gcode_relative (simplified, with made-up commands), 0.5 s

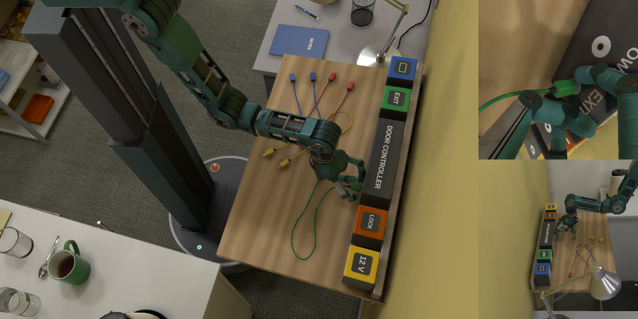R 522 -137 41, 57 -20 -79, 75 -26 61, 45, tips 0 30 106, 25 14 150, -29 17 151. Base. Camera 467 -625 1207, -21 41 -89, 98 15 -16

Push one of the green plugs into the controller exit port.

G91 G1 X0.0 Y0.0 Z0.0 A0.0 B0.2 C0.5 S57.8
M100 (index) 6.7 3.6 0.0
